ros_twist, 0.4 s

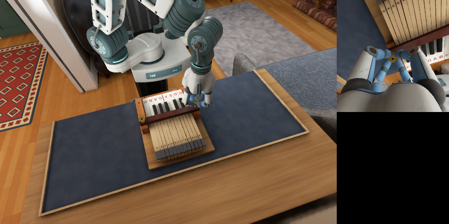R 411 107 130, 0 0 -100, -94 -34 0, 19, tips 0 -19 157, 18 0 157, 0 19 157, -20 0 157. Base. Camera 751 -75 621, -55 11 -83, 29 96 -6

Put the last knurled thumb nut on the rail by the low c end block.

twist: {linear: {x: 0.000, y: 0.000, z: -0.025}, angular: {x: 0.00, y: 0.00, z: 0.00}}
gripper: {position: 0.004}
thumb: {thumb_x: 0.000, thumb_y: 0.000, thumb_z: 0.000}
index: {index_x: 0.000, index_y: 0.000, index_z: 0.000}
middle: {middle_x: 0.000, middle_y: 0.000, middle_z: 0.000}
ring: {ring_x: 0.000, ring_y: 0.000, ring_z: 0.000}
cmd_vel: {linear: {x: 0.000, y: 0.000}, angular: {z: 0.000}}
